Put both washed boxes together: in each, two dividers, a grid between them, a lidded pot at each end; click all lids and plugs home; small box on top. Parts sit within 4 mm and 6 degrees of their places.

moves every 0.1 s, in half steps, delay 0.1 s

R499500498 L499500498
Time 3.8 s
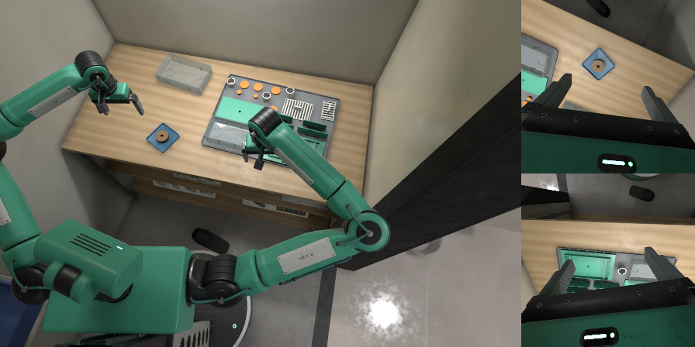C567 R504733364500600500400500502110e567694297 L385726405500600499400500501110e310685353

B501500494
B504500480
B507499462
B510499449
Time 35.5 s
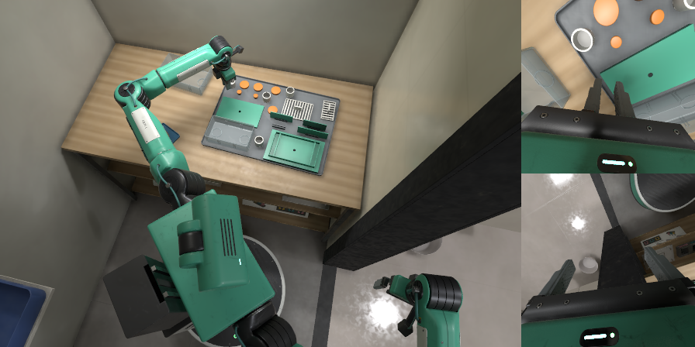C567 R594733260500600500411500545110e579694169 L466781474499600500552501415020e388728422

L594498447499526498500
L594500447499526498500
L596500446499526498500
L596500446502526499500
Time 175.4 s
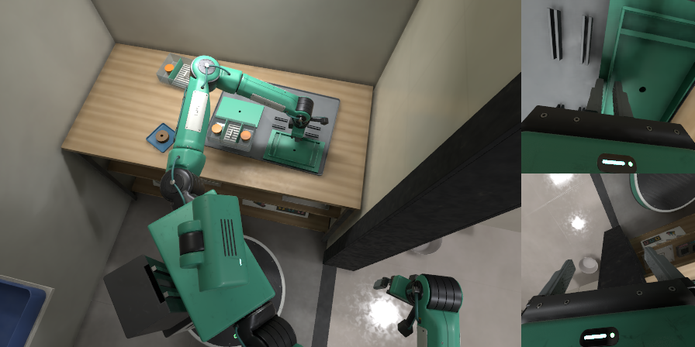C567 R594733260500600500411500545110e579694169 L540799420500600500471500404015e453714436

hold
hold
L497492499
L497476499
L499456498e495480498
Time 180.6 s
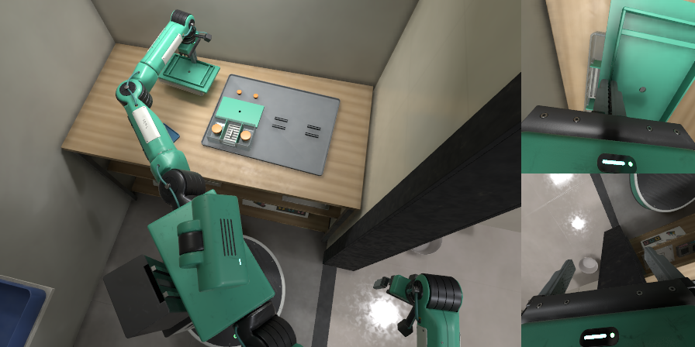C567 R594733260500600500411500545110e579694169 L424779510500600501463501407002e390727423

L467512537505500502500
L470512530
L479514521503500501500
L488514512
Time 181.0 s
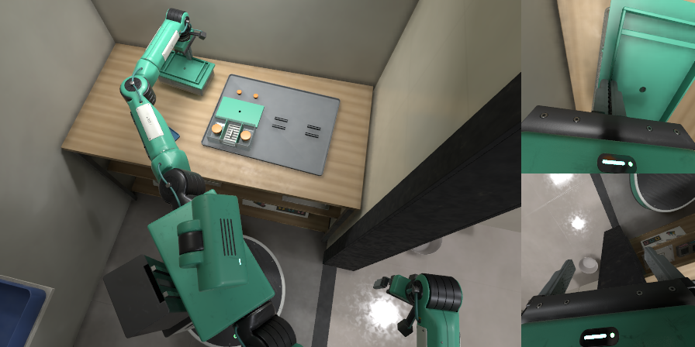C567 R594733260500600500411500545110e579694169 L418782517499600503463503407002e394725426

L492514506
L493508508
L493504512
L495506512497502499500
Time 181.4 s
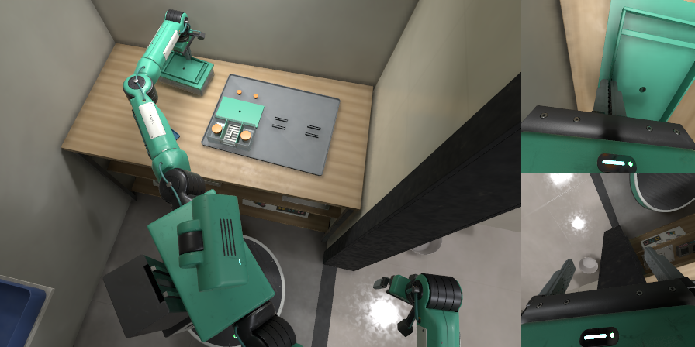C567 R594733260500600500411500545110e579694169 L417784520500600504463503407002e397724427

L496510504495500498500
L498510501496500500500
L498510501496500500500
L499508498
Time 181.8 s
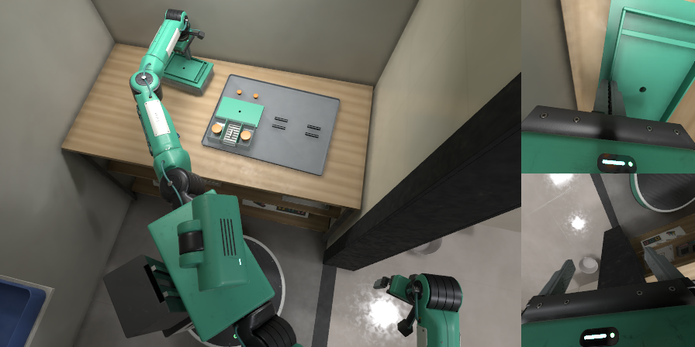C567 R594733260500600500411500545110e579694169 L417786521500600500463500407002e401723429

L499506498
hold
hold
hold
L499502498499500498511
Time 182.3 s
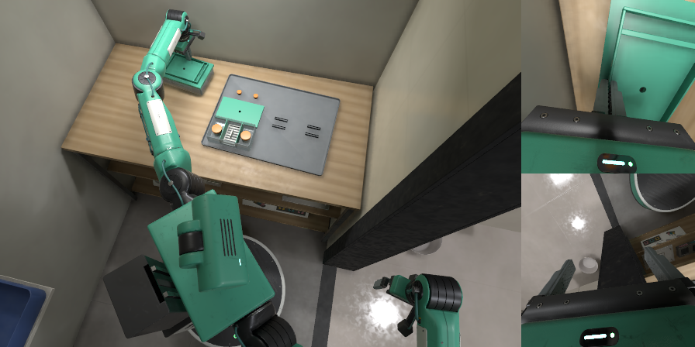C567 R594733260500600500411500545110e579694169 L417787521500600499463499407002e403723430

hold
hold
hold
L496488493
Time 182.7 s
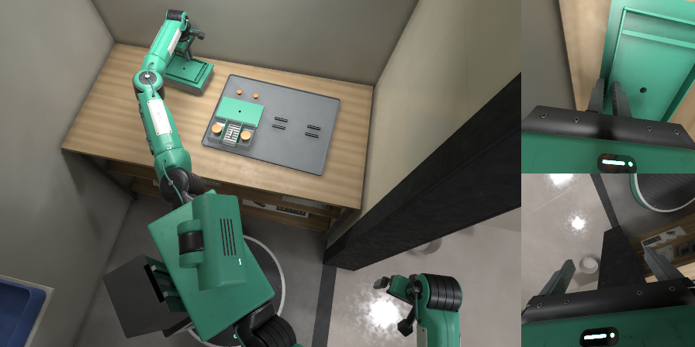C567 R594733260500600500411500545110e579694169 L417787521501600499463499407013e403723430

L494470487
L485468465
L476486434
L472510429503500501487
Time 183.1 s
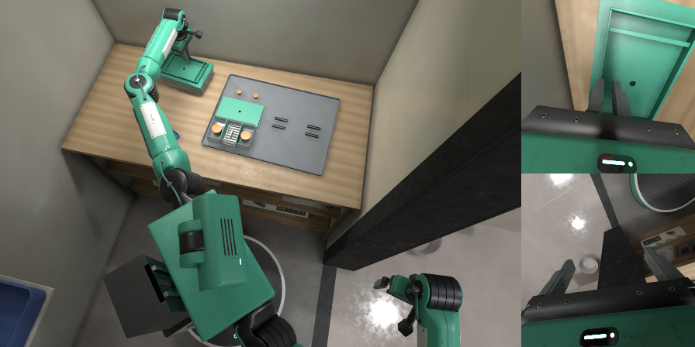C567 R594733260500600500411500545110e579694169 L414782513501600499463499407013e391727424

L481530453
L494536479
L498530492
L498520496
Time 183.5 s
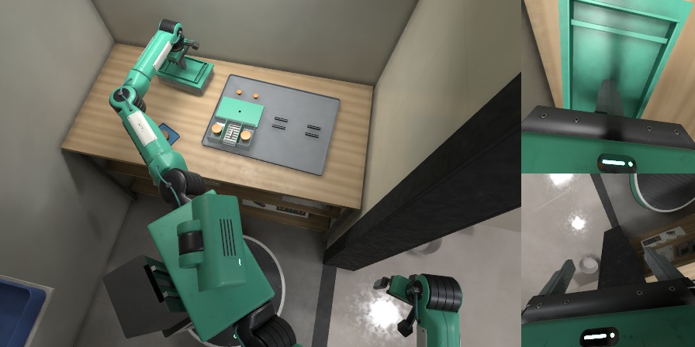C567 R594733260500600500411500545110e579694169 L412788507500600501463501407000e383731419

L496522497
L496528497
L496534497
L496536497
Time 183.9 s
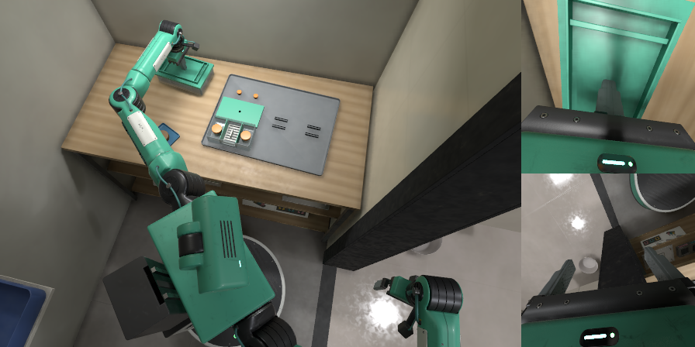C567 R594733259500600500411500545110e579694169 L412788507500600502463502407000e383731419

hold
L496526497
L496508497
L496498497
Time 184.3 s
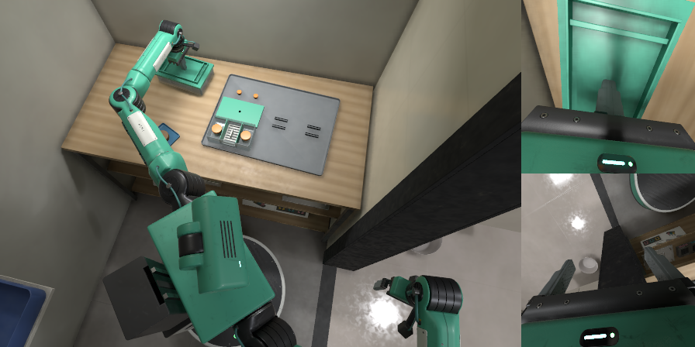C567 R594733260500600500411500545110e579694169 L412788507500600501463501407000e383731419

hold
L498498496
hold
hold
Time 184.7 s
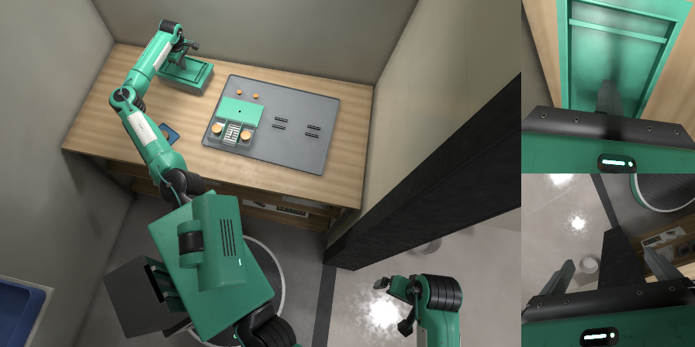C567 R594733260500600500411500545110e579694169 L411787507500600500463500407000e383731419

hold
hold
L498500501
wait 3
L513482491
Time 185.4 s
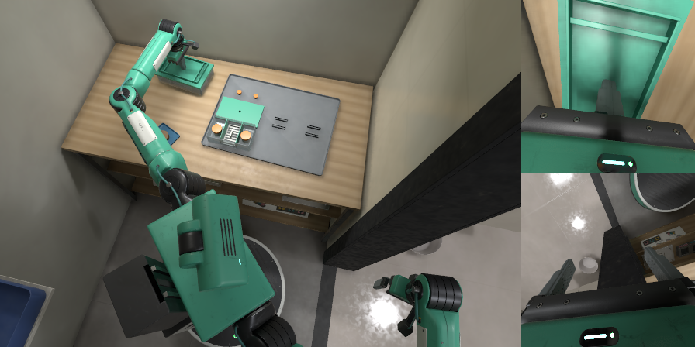C567 R594733260500600500411500545110e579694169 L411787507500600500463500407000e383731419

L530466485500498500500
L556462477
L574468470500496500530e506504504
L588478465500496500500
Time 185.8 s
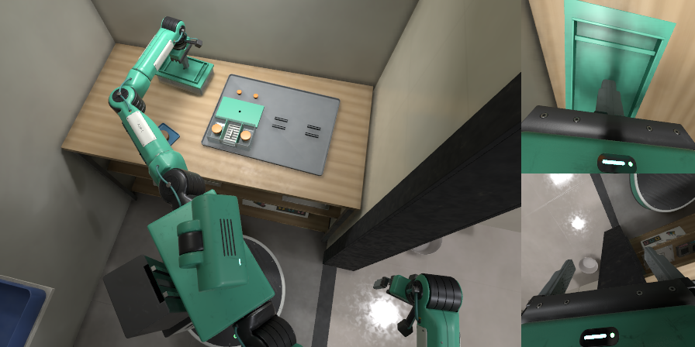C567 R594733260500600500411500545110e579694169 L418782505500600500464500407000e383731419

L593488463499496498500
L590498462497496499500
L590502462500496500500
L590514465500496500500
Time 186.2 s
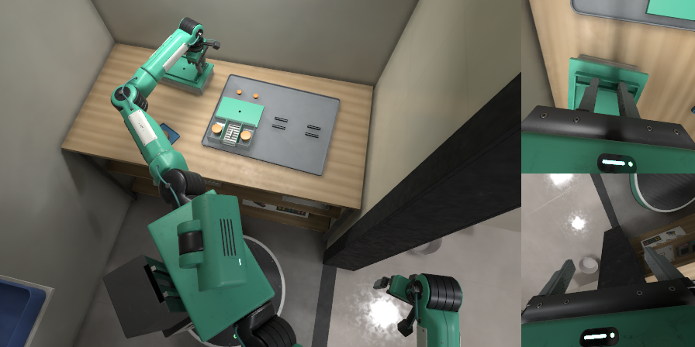C567 R594733260500600500411500545110e579694169 L440779496500600500467500406030e387729421

L587524464499496498500
L585532465499494498500
L584534467
L584534467500496500500
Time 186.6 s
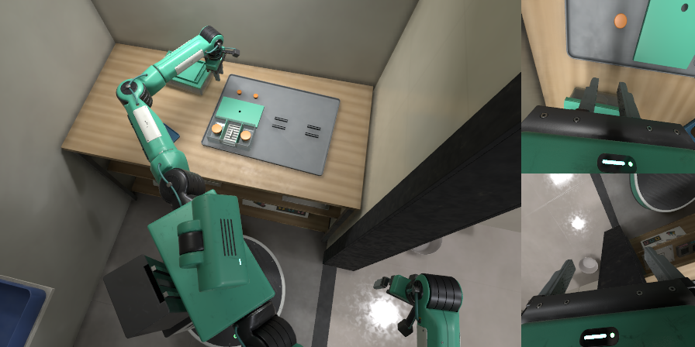C567 R594733260500600500411500545110e579694169 L456783489500600500470500405030e391727424

L576534469500496500500
L561532474
L542528481
L522516489
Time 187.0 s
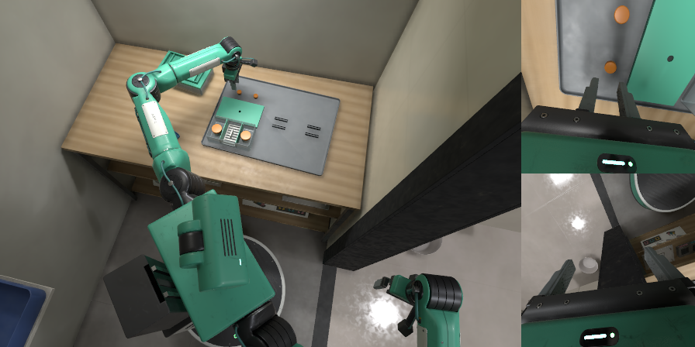C567 R594733260500600500411500545110e579694169 L474791483499600500472500404030e401724429

L504504496499498498500
hold
hold
L498518501
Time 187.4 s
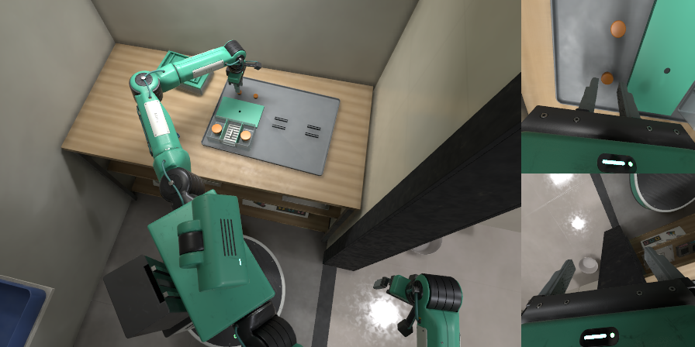C567 R594733260500600500411500545110e579694169 L475793482500600499473499404030e401724429

L496534502
L497538499e507498501
L497530499e507496501
L499516498502500499500e504498500
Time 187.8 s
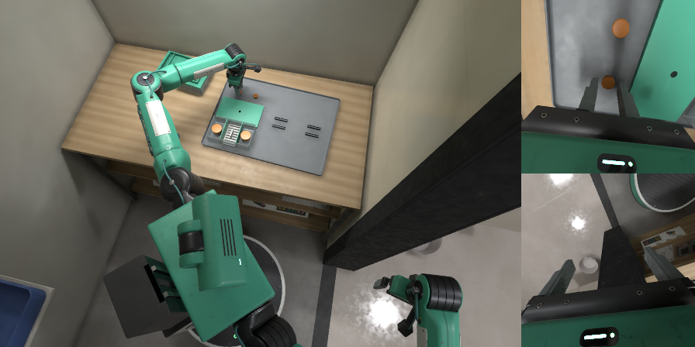C567 R594733260500600500411500545110e579694169 L475798482500600499473499404030e402724429

L499506498
hold
hold
L499502498500500500470
